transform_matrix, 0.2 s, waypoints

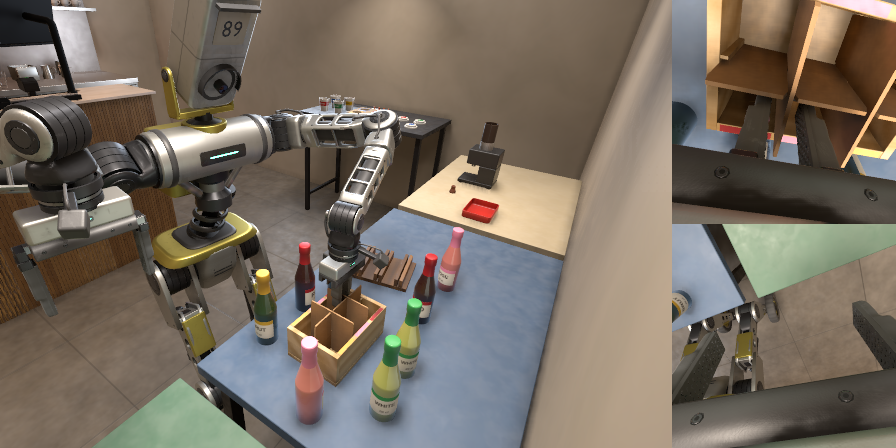R 360 -350 341, 0 0 -100, 0 -100 0, 110. L 433 65 107, 0 -1 -100, 10 -99 1, 22. Base. Camera 847 -430 663, -58 65 -49, 73 68 4
right matrix: 1.000 0.000 0.001 0.360 0.000 -1.000 0.000 -0.350 0.001 0.000 -1.000 0.341; gripper: 0.110
left matrix: 0.995 0.101 -0.002 0.433 0.101 -0.995 -0.005 0.065 -0.003 0.005 -1.000 0.107; gripper: 0.022
base: 0.000 0.000 0.000

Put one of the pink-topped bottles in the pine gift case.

left matrix: 0.995 0.102 -0.002 0.436 0.102 -0.995 -0.005 0.074 -0.003 0.005 -1.000 0.143
